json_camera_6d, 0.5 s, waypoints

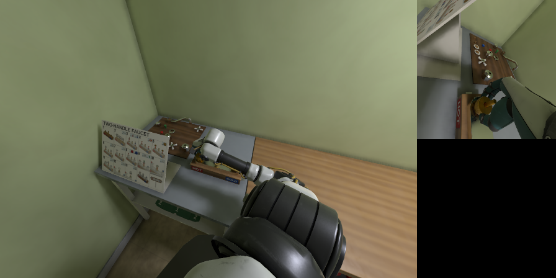R -51 92 777, -1 74 68, -60 -54 58, 31, tips 11 23 124, 26 69 125, 6 70 125, -10 42 56, -22 41 51. Base. Head -48 42. Camera 689, 0 -74 -67
{"arm": {"position": [-0.051, 0.092, 0.777], "rotation": [-0.797, 0.404, -0.449, -0.604, -0.542, 0.585], "gripper": 0.031, "thumb": [0.011, 0.023, 0.124], "index": [0.026, 0.069, 0.125], "middle": [0.006, 0.070, 0.125], "ring": [-0.010, 0.042, 0.056], "little": [-0.022, 0.041, 0.051]}, "base": [0.000, 0.000, 0.000], "head": [-0.837, 0.733]}

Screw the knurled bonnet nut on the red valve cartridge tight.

{"arm": {"position": [-0.051, 0.091, 0.777], "rotation": [-0.879, 0.320, -0.353, -0.477, -0.595, 0.647], "gripper": 0.016, "thumb": [0.027, 0.055, 0.112], "index": [0.022, 0.052, 0.120], "middle": [0.005, 0.055, 0.119], "ring": [-0.010, 0.043, 0.056], "little": [-0.021, 0.041, 0.051]}, "base": [0.000, 0.000, 0.000], "head": [-0.835, 0.733]}
